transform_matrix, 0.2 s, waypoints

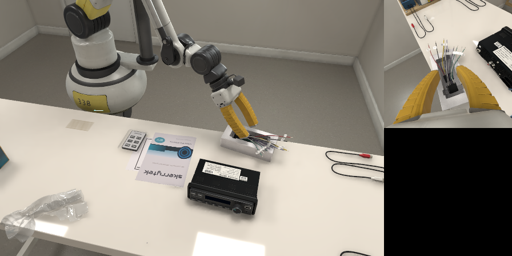R 261 624 69, 24 61 -76, 93 -37 0, 44. Camera 953 597 694, -72 -17 -68, -22 98 0
matrix: 0.283 0.928 0.241 0.261 0.702 -0.372 0.607 0.624 0.653 -0.002 -0.757 0.069; gripper: 0.044

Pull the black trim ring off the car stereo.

matrix: 0.283 0.937 0.204 0.272 0.731 -0.348 0.587 0.620 0.621 -0.017 -0.783 0.103; gripper: 0.036
